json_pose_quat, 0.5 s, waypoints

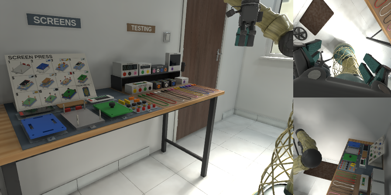R 461 -275 339, 0 0 -100, -80 -61 -1, 112. Base. Camera 1242 173 349, -54 -79 -29, -83 56 3
{"arm": {"position": [0.461, -0.275, 0.339], "rotation": [0.003, -0.896, 0.444, -0.001], "gripper": 0.112}, "base": [0.000, 0.000, 0.000]}

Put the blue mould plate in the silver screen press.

{"arm": {"position": [0.464, -0.274, 0.338], "rotation": [0.002, -0.896, 0.444, 0.000]}, "base": [0.082, 0.003, 0.083]}
